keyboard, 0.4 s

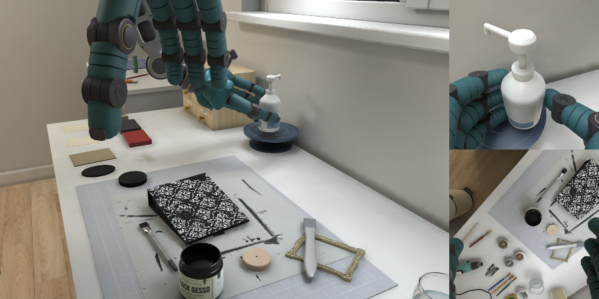R -80 112 469, 0 100 0, 32 0 95, 202, tips 0 -119 232, 37 116 235, 0 116 235, -37 116 235. L 133 339 1098, 90 43 10, 11 0 -99, 56, tips 0 42 231, 37 -37 233, 0 -42 234, -37 -42 234. Camera 465, 0 39 92, 100 0 0

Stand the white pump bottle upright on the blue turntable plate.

L> d1 f1 s2 x15
